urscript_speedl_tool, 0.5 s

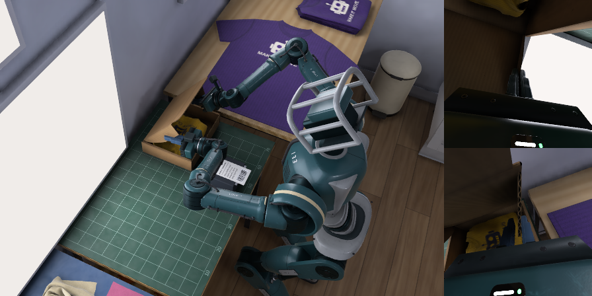R -25 1447 1354, -73 54 43, 52 3 85, 14. L -122 1436 1145, -93 11 35, -34 5 -94, 2. Base. Camera 1579, 5 79 61, 100 -6 0

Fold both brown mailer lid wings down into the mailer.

speedl(in_tool([0.002, 0.020, -0.010, -0.01, 0.00, 0.00]), a=5) # right
rq_move(159) # right
speedl(in_tool([0.000, 0.000, 0.000, 0.00, 0.00, 0.00]), a=5) # left
rq_move(255) # left
set_base([0.000, 0.000, 0.000])
